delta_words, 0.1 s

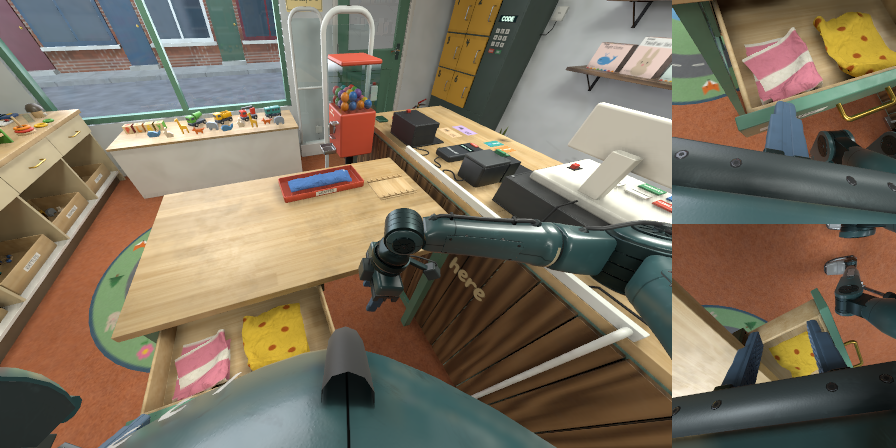R 78 471 257, -16 99 0, 2 0 -100, 50. L -367 562 41, 14 70 70, 98 1 -20, 0. Base. Head 2 44. Camera 1367, 0 69 72, 100 0 0

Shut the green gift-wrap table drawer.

R right 0 L right 10 down 4 near 21 tipaway 6 cw 2 tipright 1 B500500500 E500500
